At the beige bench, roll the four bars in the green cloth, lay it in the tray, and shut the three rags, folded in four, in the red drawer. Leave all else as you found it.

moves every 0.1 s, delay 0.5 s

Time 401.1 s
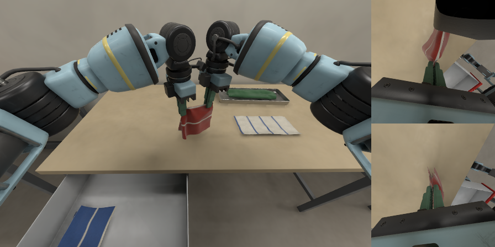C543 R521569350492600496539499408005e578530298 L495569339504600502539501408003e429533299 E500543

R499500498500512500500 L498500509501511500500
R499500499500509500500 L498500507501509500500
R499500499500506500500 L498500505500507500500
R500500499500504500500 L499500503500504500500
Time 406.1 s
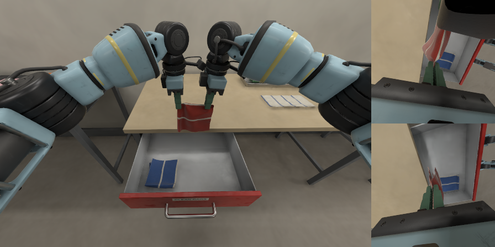C543 R520569348491600500500500400005e580530298 L492569348505600500501500400003e432533300 E500543

hold
hold
hold
hold
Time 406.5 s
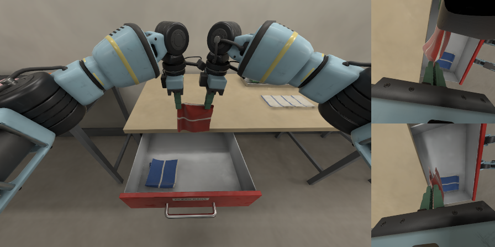C543 R520569348491600500500500400005e580530298 L492569348505600500501500400003e432533300 E500543

hold
hold
hold
hold
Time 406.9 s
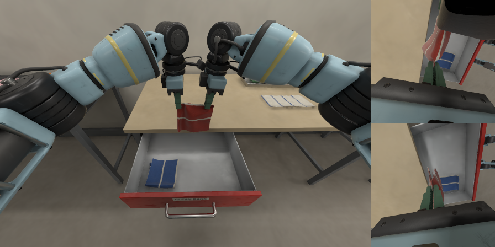C543 R520569348491600500500500400005e580530298 L492569348505600500501500400003e432533300 E500543

hold
hold
hold
hold
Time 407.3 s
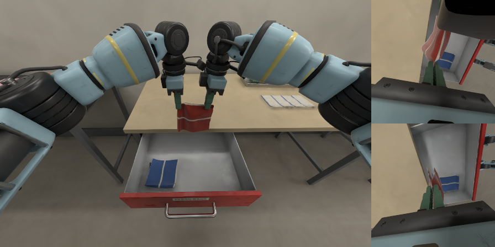C543 R520569348491600500500500400005e580530298 L492569348505600500501500400003e432533300 E500543

hold
hold
hold
hold
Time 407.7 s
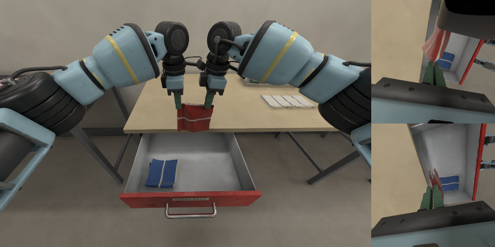C543 R520569348491600500500500400005e580530298 L492569348505600500501500400003e432533300 E500543

R500504500 L500504500
R501510500501500500500 L500510500501500500500
R501516501502500500500 L500516501502500500500
R501519501503500500500 L501520501503500500500
R502523501503500501500 L501523501503500501500
